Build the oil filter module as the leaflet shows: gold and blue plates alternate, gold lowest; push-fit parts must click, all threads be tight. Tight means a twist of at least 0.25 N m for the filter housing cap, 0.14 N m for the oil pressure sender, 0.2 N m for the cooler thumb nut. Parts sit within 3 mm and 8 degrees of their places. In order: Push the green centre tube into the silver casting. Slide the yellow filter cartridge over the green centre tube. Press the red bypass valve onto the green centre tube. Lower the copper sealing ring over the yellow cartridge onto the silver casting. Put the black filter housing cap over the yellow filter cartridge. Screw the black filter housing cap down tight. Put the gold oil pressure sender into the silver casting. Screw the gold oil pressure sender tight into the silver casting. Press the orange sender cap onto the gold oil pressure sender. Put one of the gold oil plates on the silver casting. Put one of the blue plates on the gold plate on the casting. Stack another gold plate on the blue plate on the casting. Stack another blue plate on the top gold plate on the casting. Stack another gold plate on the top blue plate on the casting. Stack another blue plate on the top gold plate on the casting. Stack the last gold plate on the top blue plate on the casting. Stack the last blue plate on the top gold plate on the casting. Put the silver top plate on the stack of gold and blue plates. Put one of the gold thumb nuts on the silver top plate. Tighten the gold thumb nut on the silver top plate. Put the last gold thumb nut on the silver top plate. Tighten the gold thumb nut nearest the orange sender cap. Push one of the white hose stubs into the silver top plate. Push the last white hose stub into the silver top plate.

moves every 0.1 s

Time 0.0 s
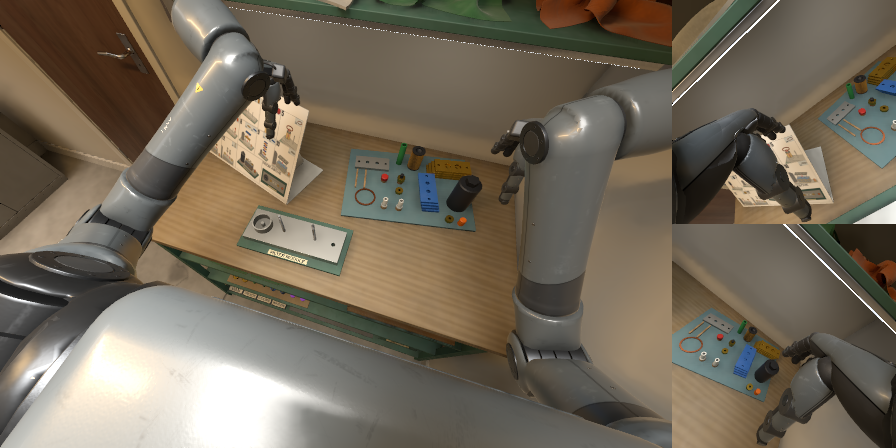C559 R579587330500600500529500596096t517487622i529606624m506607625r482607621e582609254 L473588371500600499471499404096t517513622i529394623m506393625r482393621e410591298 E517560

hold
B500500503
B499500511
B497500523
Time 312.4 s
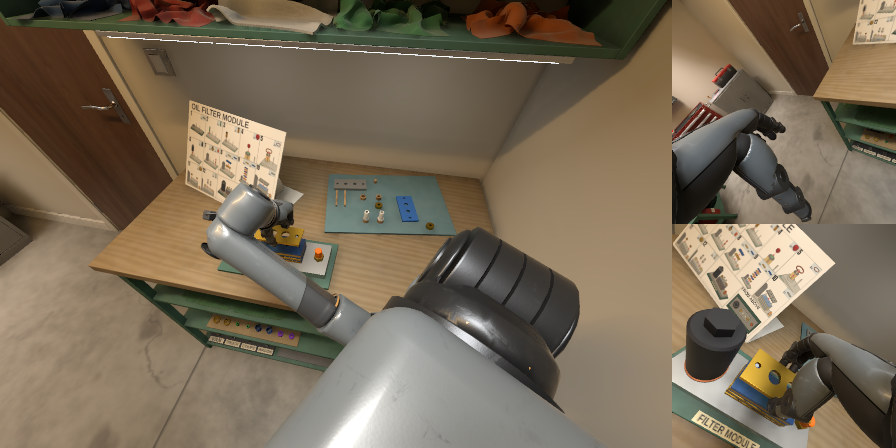C548 R464625355500600500519500598048t517517624i527582625m506582624r486543557e523622287 L365592263501600500574499433096t517513622i529394623m506393625r482393621e404595175 E452548

hold
R500505499
R500511499
R501516499
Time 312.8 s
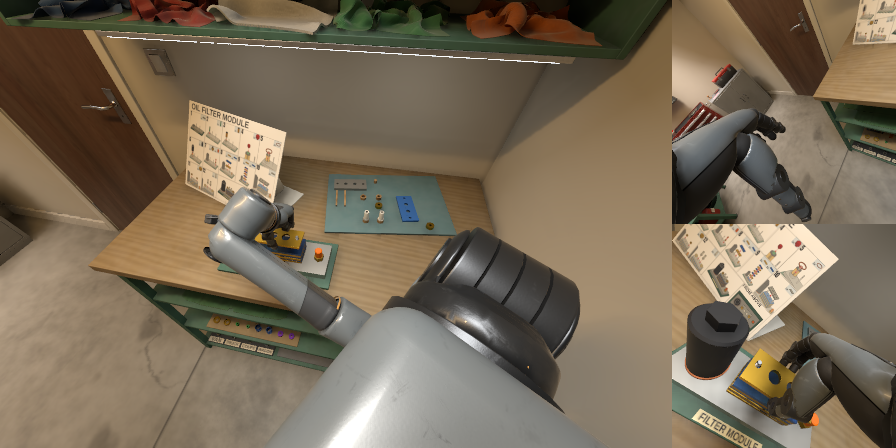C548 R464628355500600500519500598048t517517624i527582625m506582624r486543557e524623286 L365592263501600500574499433096t517513622i529394623m506393625r482393621e404595175 E452548

R500518500
R500515500
R500509500e509501503
hold
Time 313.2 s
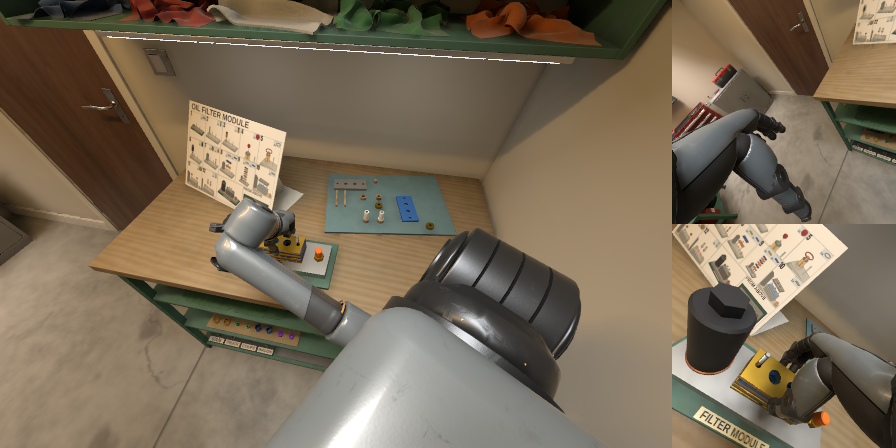C548 R464633355500600500519500598048t517517624i527582625m506582624r486543557e527623285 L365592263501600500574499433096t517513622i529394623m506393625r482393621e404595175 E452548

Rt501523495
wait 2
Rt500512498i500494500m500493499
Rt501500500i500499500m500499500
Rt500499500i500501500m500501500
Rt500499500i500502500m500502500
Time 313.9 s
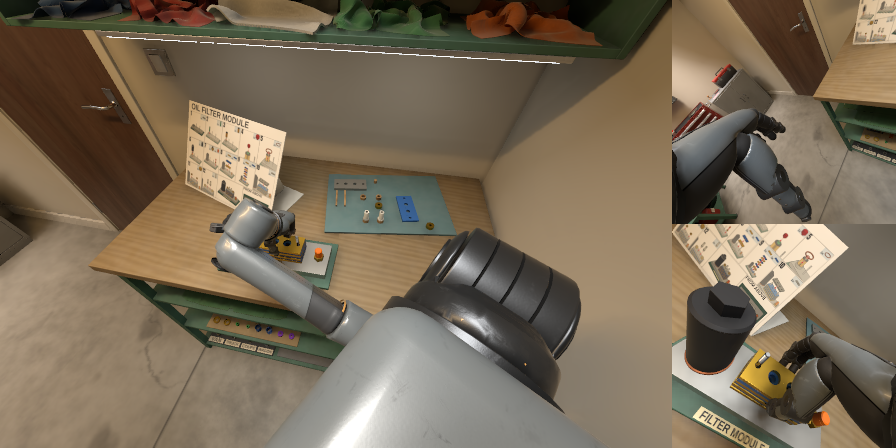C548 R464633355500600500519500598052t517515624i527583625m506583625r486543557e527623286 L365592263501600500574499433096t517513622i529394623m506393625r482393621e404595175 E452548

Rt500499500i500502500m500502500
Rt500498500i500503500m500503500
Rt500490500i501506500m500506500r500499504
Rt500491500i500505500m500505500r500498506
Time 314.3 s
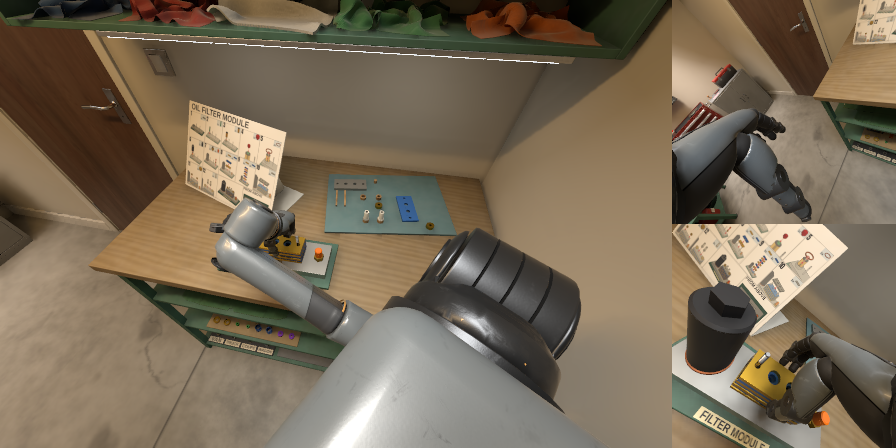C548 R464633355500600500519500598056t517513624i527586625m506586625r486542557e527623286 L365592263501600500574499433096t517513622i529394623m506393625r482393621e404595176 E452548

Ri500501500m500501500r500498507
Rr500499505
R500497500r500500504
R500491500
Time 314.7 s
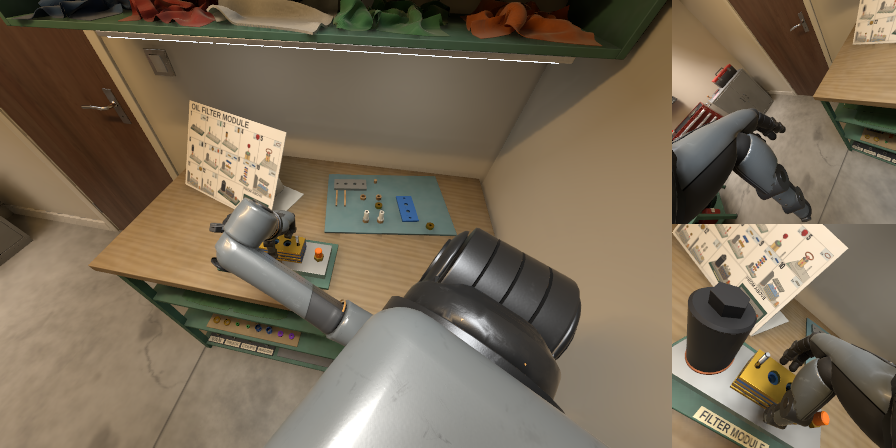C548 R464633355500600500519500598067t517505624i527588625m506589625r487540565e527623286 L365592263501600500574499433096t517513622i529394623m506393625r482393621e404595175 E452548

R502482501500502500500
R506473504500506500500r500500501
R514472512500510500500
R524479523500514500500
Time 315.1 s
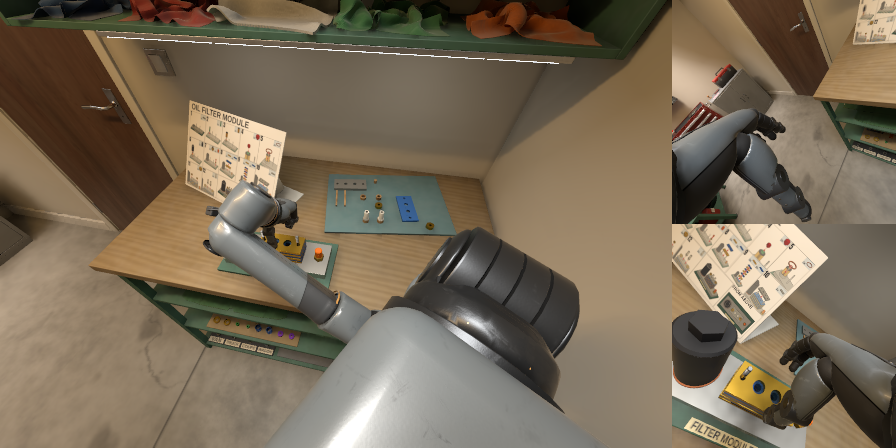C548 R467623358500600500527500596067t517505624i527588625m506588625r487540567e522622289 L365592263501600500574499433096t517513622i529394623m506393625r482393621e404595176 E452548

R533488530500516500500
R537498533500516500500e504497516
R539504534500517499500
R540507533500517499500
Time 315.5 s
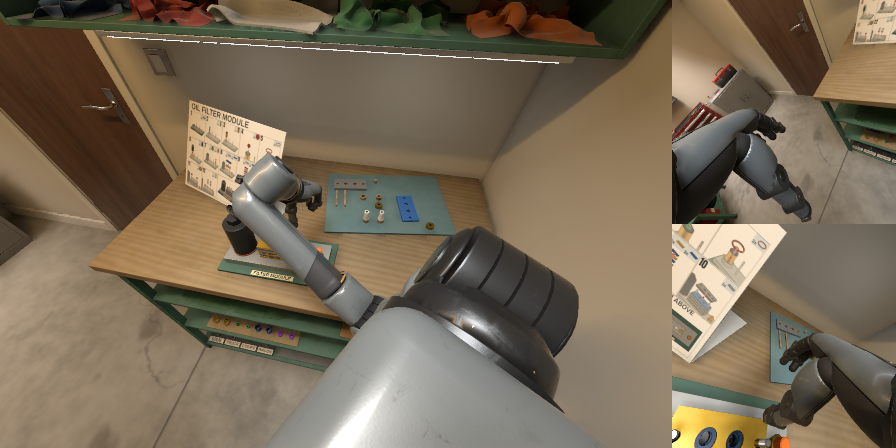C548 R482621371500600500550500587067t517505624i527588625m506588625r487540567e523621296 L365592263501600500574499433096t517513622i529394623m506393625r482393621e404595175 E452548

R541508531500517500500
R541509529501517500500
R542509528501516500500
R544509527501516499500e511497513
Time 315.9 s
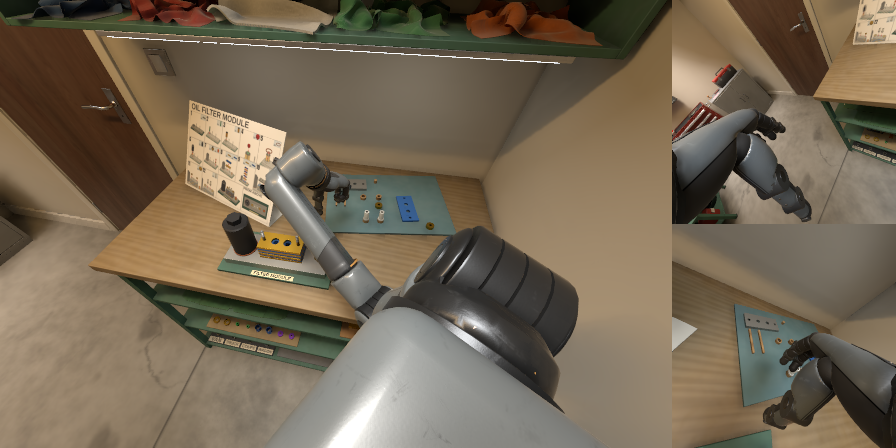C548 R500625384499600500570501572067t517505624i527588625m506588625r487540567e525620300 L365592263501600500574499433096t517513622i529394623m506393625r482393621e404595176 E452548

R545509524500517499500e512496513
R546509522500517500500
R547508520500517500500e502496509
R547509518501517499500e498497508
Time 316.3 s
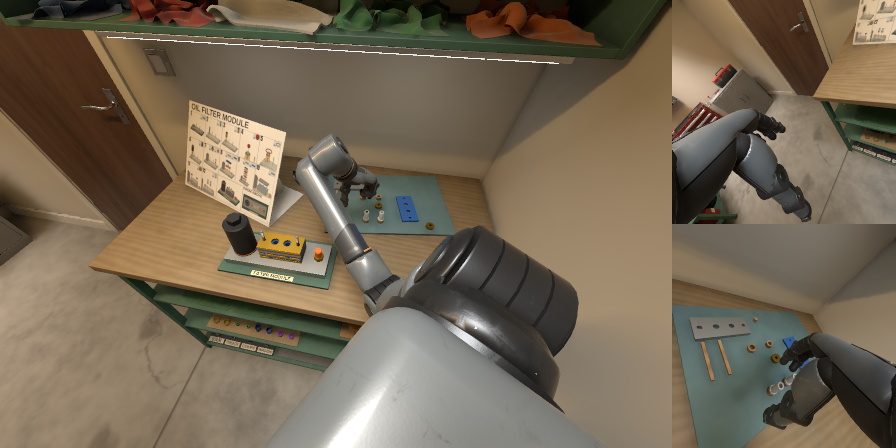C548 R520629394499600499586501551067t517505624i527588625m506588625r487540567e528618305 L365592263501600500574499433096t517513622i529394623m506393625r482393621e404595175 E452548

R547509517501517499500
R548509515500516500500
R550509514500516500500
R549510512501517499500
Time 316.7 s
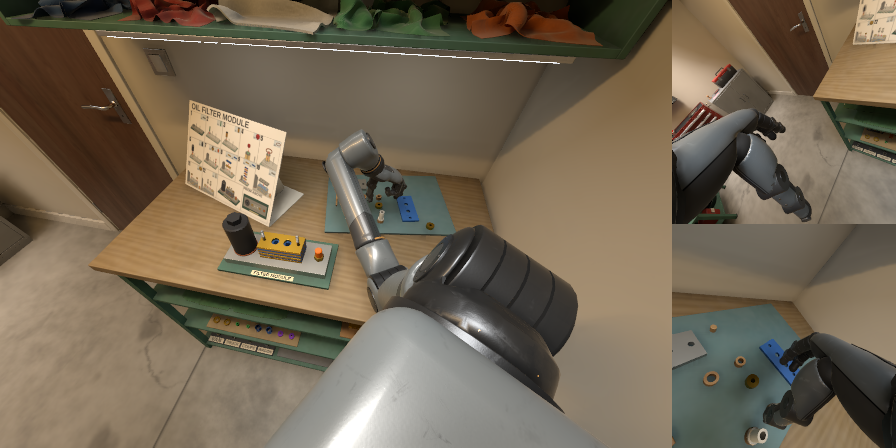C548 R542633401499600499596501529067t517505624i527588625m506588625r487540567e531616311 L365592263501600500574499433096t517513622i529394623m506393625r482393621e404595175 E452548

R547510510501516499500
R542511509500514500500
R533511507500512500500
R522511504500509499500
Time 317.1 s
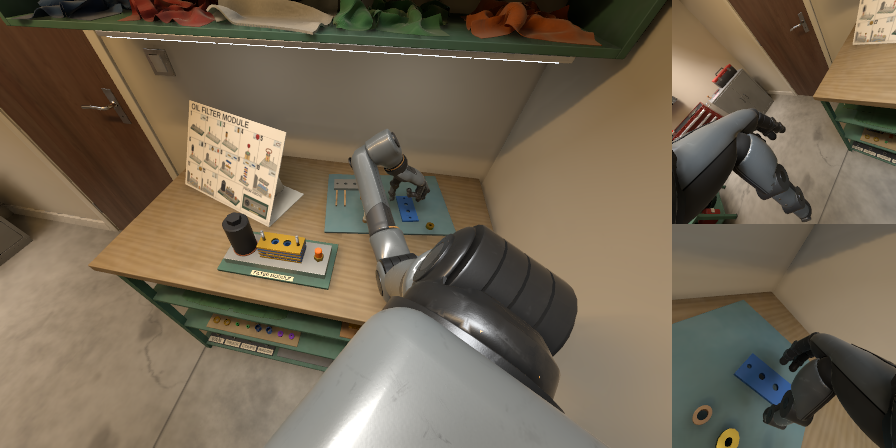C548 R560637405499600500600501507067t517505624i527588625m506588625r487540567e535612316 L365592263501600500574499433096t517513622i529394623m506393625r482393621e404595175 E452548

R512509502500505499500
R505505501501502499500
R501502500501501500500
hold
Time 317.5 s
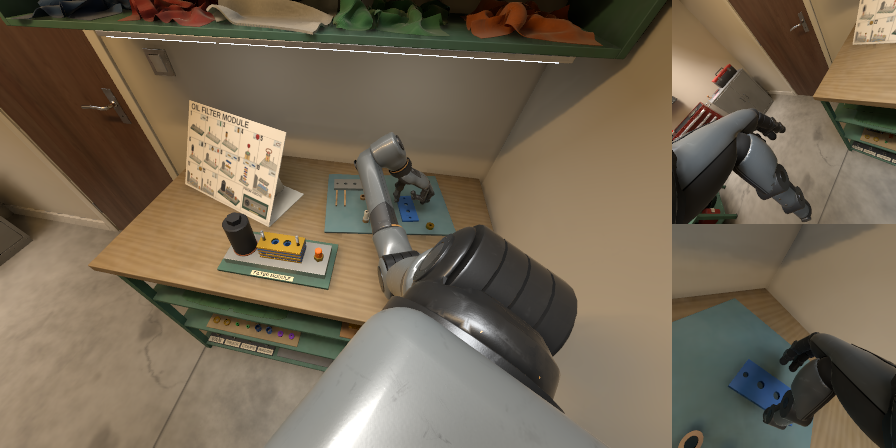C548 R563640405500600500600500502067t517505624i527588625m506588625r487540567e536612317 L365592263501600500574499433096t517513622i529394623m506393625r482393621e404595175 E452548

R500500500
hold
hold
R501505501t500504500i500496500m500495500
R501510501
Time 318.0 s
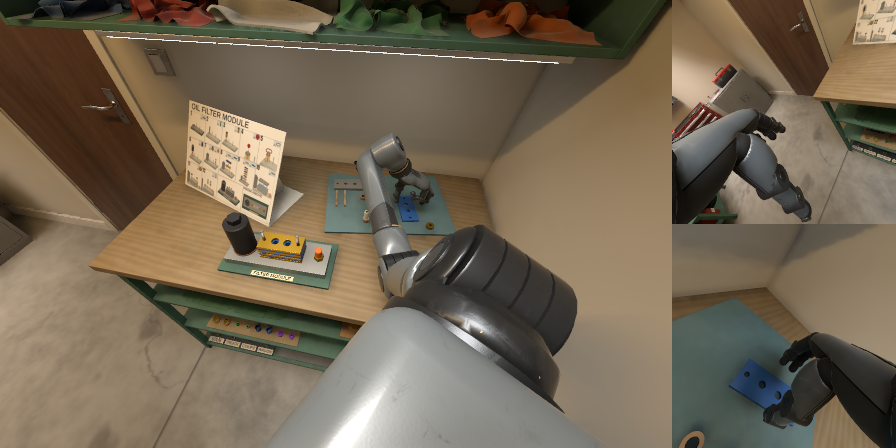C548 R563642406500600500600500502063t517507624i527586625m506586625r487540567e536612317 L365592263501600500574499433096t517513622i529394623m506393625r482393621e404595176 E452548

R502514502500499500500t500504500i500496500m500495500
R502515502t500503500i500495500m500495500
R501512501t500504500i500495500m500495500
R500507500i500495500m500495500
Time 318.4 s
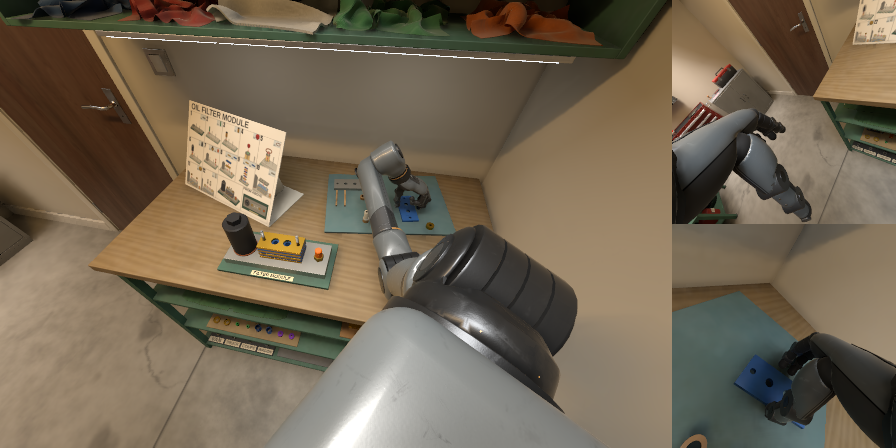C548 R564647406500600500600500503052t517511624i527580625m506580625r487540567e536612316 L365592263501600500574499433096t517513622i529394623m506393625r482393621e404595175 E452548

R500503500t500504500i500495500m500495500
Rt500504500i500495500m500495500
R500500500t500504500i500495500m500495500
Rt500504500i499495500m500495500
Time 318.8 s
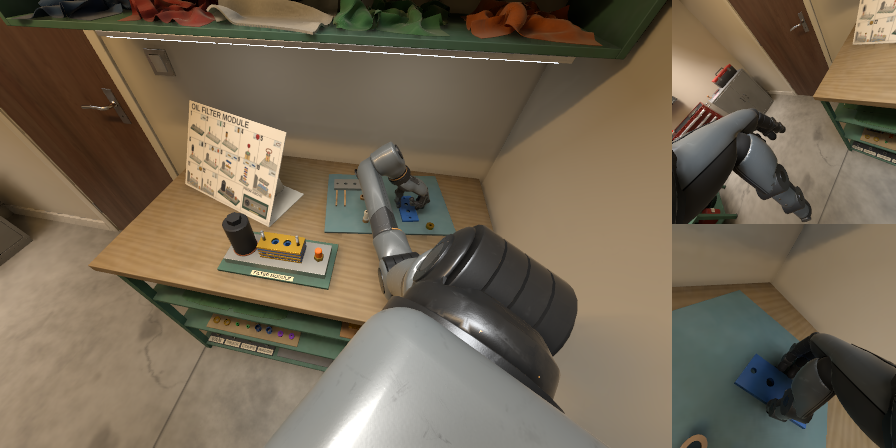C548 R564647406500600500600500503043t517516624i526574625m506575625r487540567e536612316 L365592263501600500574499433096t517513622i529394623m506393625r482393621e404595176 E452548

Rt500504500i499495500m500500499
Rt500505500i499494500m500501500
Rt500505500i499494500
Rt500505500i499494500
Rt500502499i500497499m500499499
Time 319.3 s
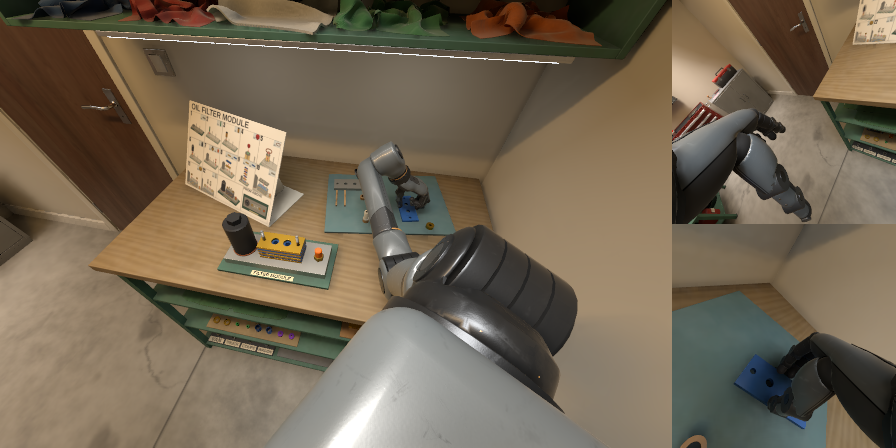C548 R564647407500600500600500503036t517519624i526570625m506574624r487540567e536612316 L365592263501600500574499433096t517513622i529394623m506393625r482393621e404595176 E452548

Rt500507499i500495499m500496499r500500498
Rt500512498i499493498m500495499r500500497
Rt501513498m500495499r500500497
Rr500500497
R500500500r500500497
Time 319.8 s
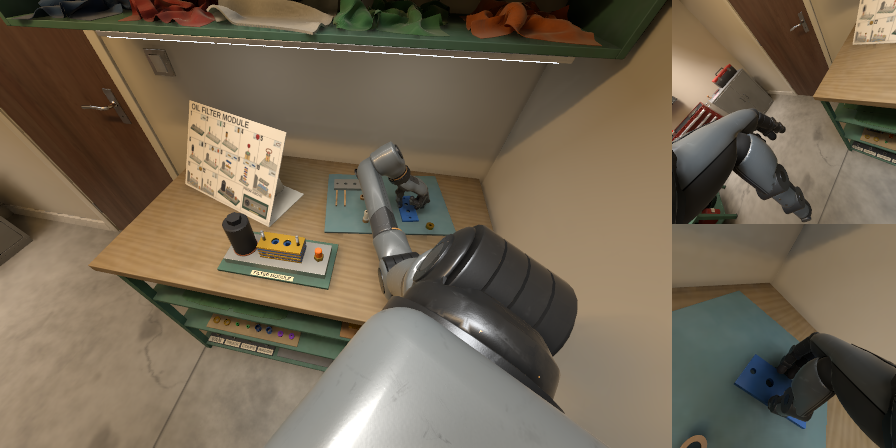C548 R564647406500600500600500503036t517520624i526570625m506574624r487540563e536612316 L365592263501600500574499433096t517513622i529394623m506393625r482393621e404595176 E452548

R500499500r500500497
R500498500r500500497
R500497500
R500495500r500501497
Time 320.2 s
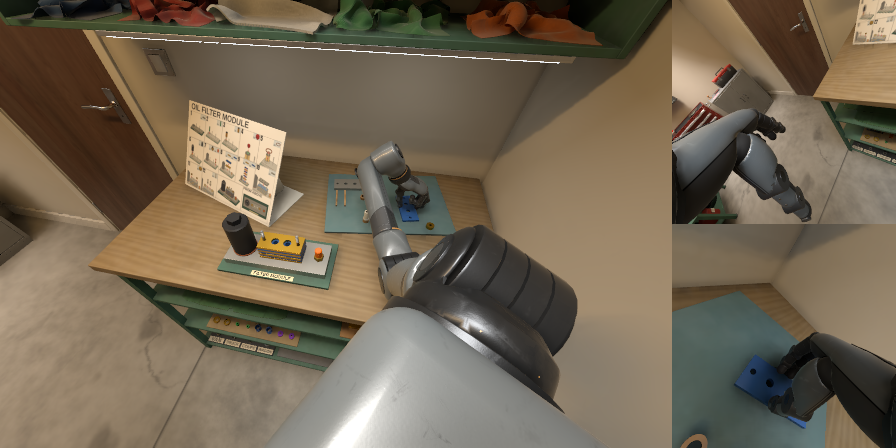C548 R564647406500600500600500503036t516520624i526570625m506574624r487541559e536612316 L365592263501600500574499433096t517513622i529394623m506393625r482393621e404595175 E452548

R500494500
R499493500500498500500
R498491501500496500500r500501499
R493491504500492499500
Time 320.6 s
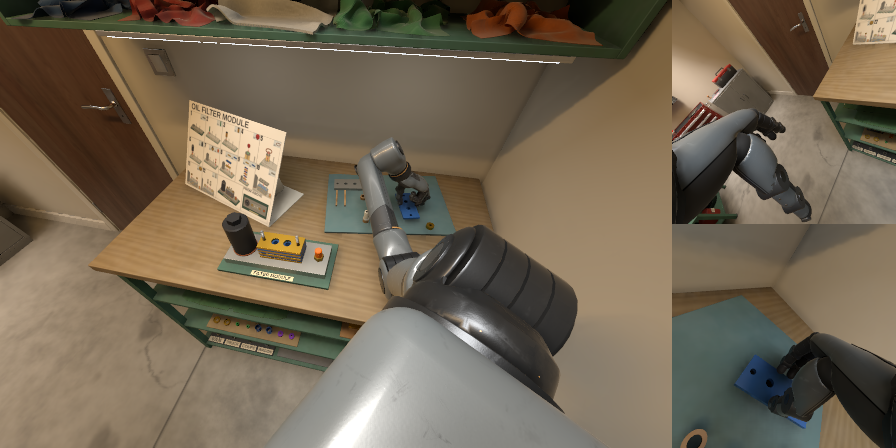C548 R563644407500600500600500507036t516520624i526570625m506574624r487542557e536612316 L365592263501600500574499433096t517513622i529394623m506393625r482393621e404595175 E452548

R489490508500488499500 L500500500
R483492510500484500500
R480494512500482501500
R479496513500482500500 L500500499
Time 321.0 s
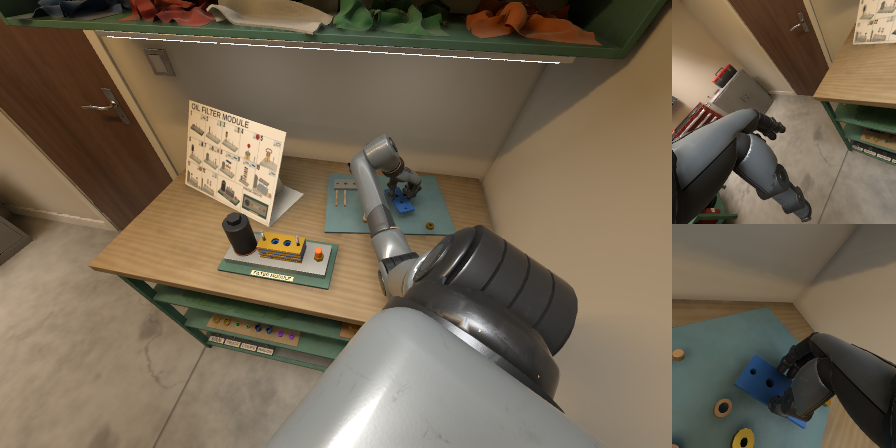C548 R555641412500600500595500531036t516520624i526570625m506574624r487542557e536613316 L365592263501600500574499433096t517513622i529394623m506393625r482393621e404595176 E452548

R480497514500482500500e504499501
R479498514501482500500
R479498513501482501500
R479499513500482501500
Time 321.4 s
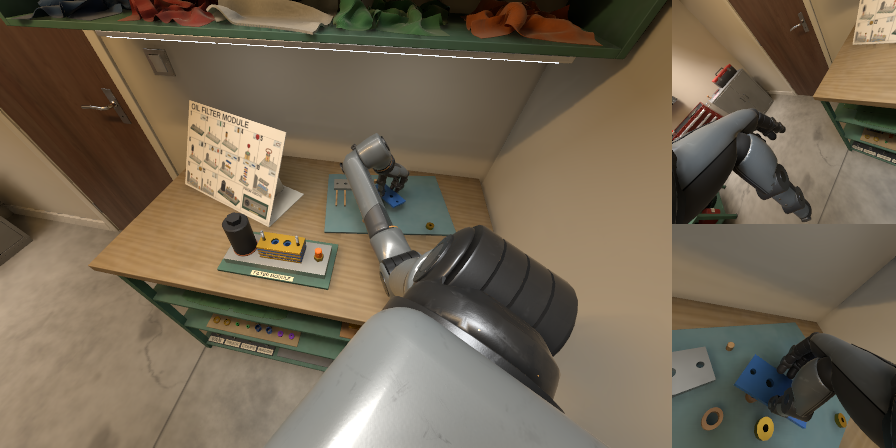C548 R546640418500600500583500555036t516520624i526570625m506574624r487542557e537612316 L365592263501600500574499433096t517513622i529394623m506393625r482393621e404595175 E452548

R480499513500482500500
R479500513501482500500
R479499513501482500500
R480499514500483500500
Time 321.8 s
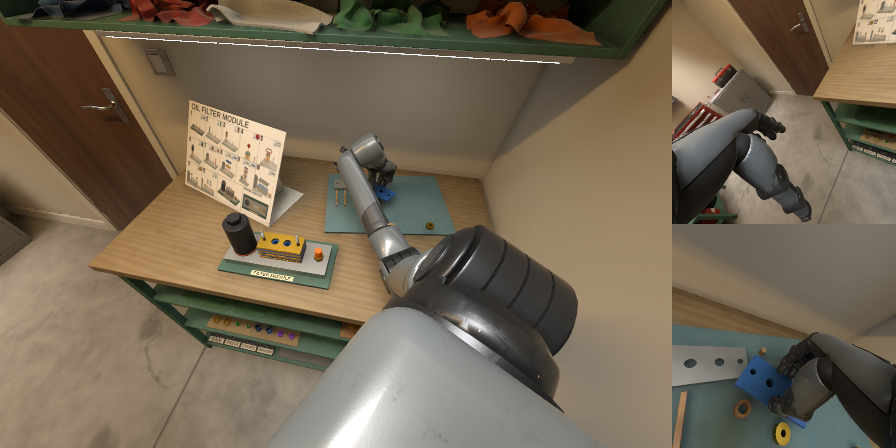C548 R537640423501600500565499576036t516520624i526570625m506574624r487542557e537611317 L365592263501600500574499433096t517513622i529394623m506393625r482393621e404595175 E452548

R479499514500483501500
R479500513500482501500
R479500513501482500500
R480500513501482500500
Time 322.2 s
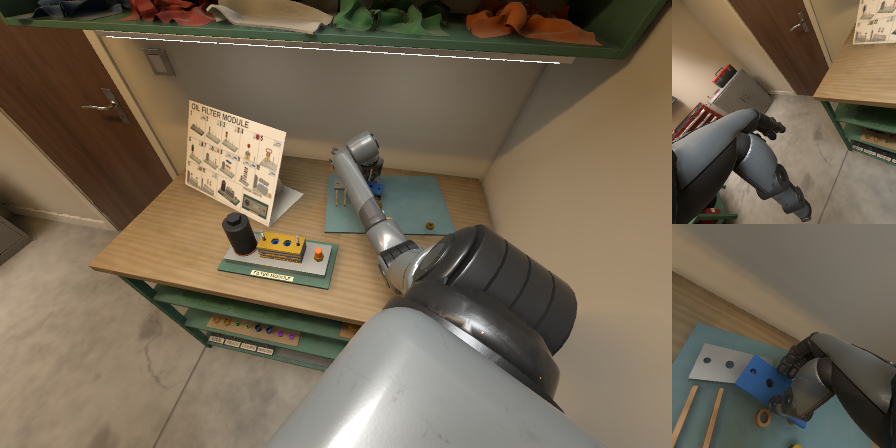C548 R528641429501600500543500590036t516520624i526570625m506574624r487542557e536609320 L365592263501600500574499433096t517513622i529394623m506393625r482393621e404595175 E452548

R479501513501482501500
R479502513500482501500
R480503513500483500500
R482504512501484500500
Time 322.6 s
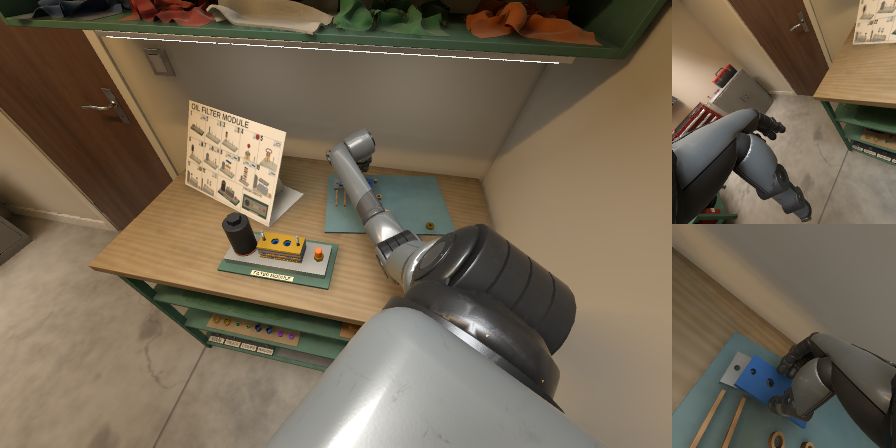C548 R519642435501600500518500598036t516520624i526570625m506574624r487542557e535606324 L365592263501600500574499433096t517513622i529394623m506393625r482393621e404595175 E452548

R485506510501486500500
R491506506500489501500
R495506502500492501500
R499505500
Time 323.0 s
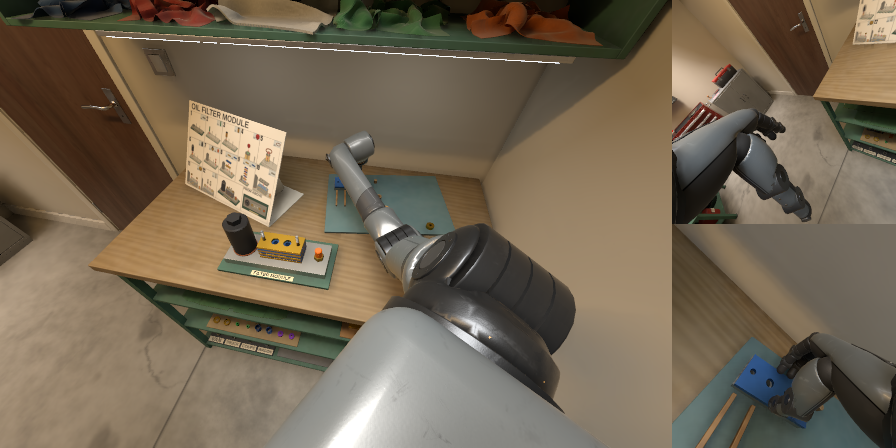C548 R516645438500600500503500600036t516520624i526570625m506574624r487542557e535604326 L365592263501600500574499433096t517513622i529394623m506393625r482393621e404595175 E452548

R500502500500498500500
hold
hold
R500500500500499500500r500501500
R500499500t501507498i500498499m500499499r500500502
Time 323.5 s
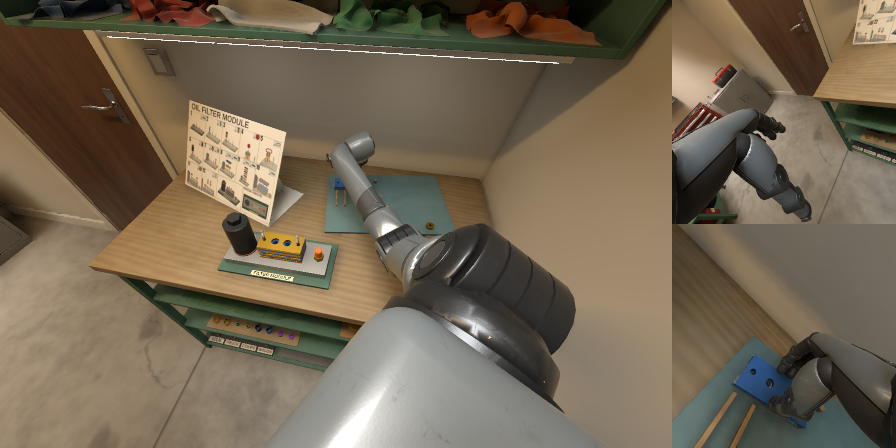C548 R516645438500600500501500600036t516520624i526570625m506574624r486543557e535604327 L365592263501600500574499433096t517513622i529394623m506393625r482393621e404595175 E452548

Rt501496500i501508500m500507500r500498506
R501499500500501500500t500488500i501515500m500512500r500499507
R501499500500503500500t500486500i501515500m500511500r500499506
R500501499r500499505
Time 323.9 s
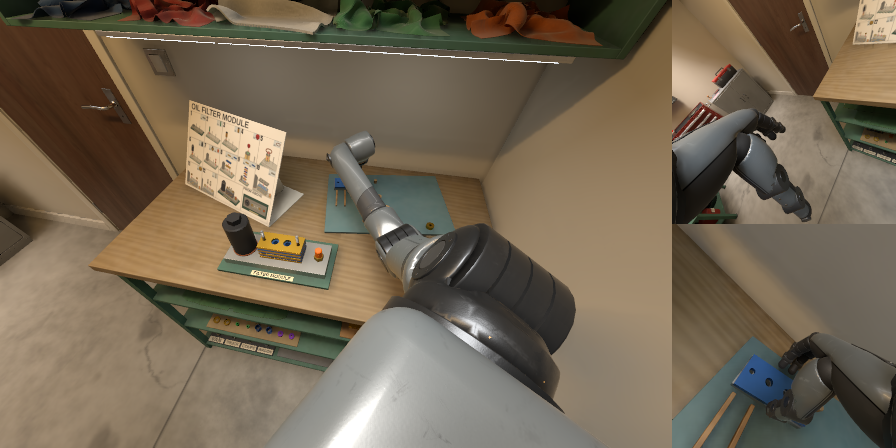C548 R516645438500600500503500600057t517511624i527583625m506584624r487541564e535604327 L365592263501600500574499433096t517513622i529394623m506393625r482393621e404595175 E452548

R500504498t500496500r500499503
R500506497500499500500
R500507497
R500506499
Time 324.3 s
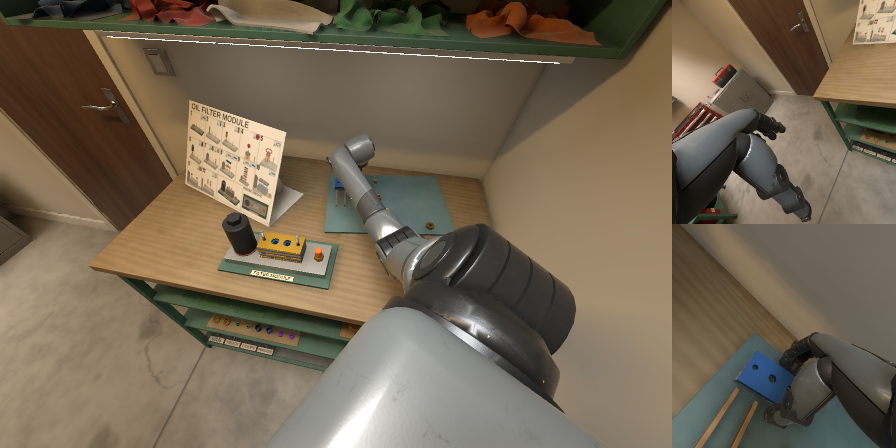C548 R516647437500600500502500600063t516507624i527587625m506586624r487540567e535605325 L365592263501600500574499433096t517513622i529394623m506393625r482393621e404595175 E452548

R500503500
hold
hold
Rt500504500i500496500m500495501
hold
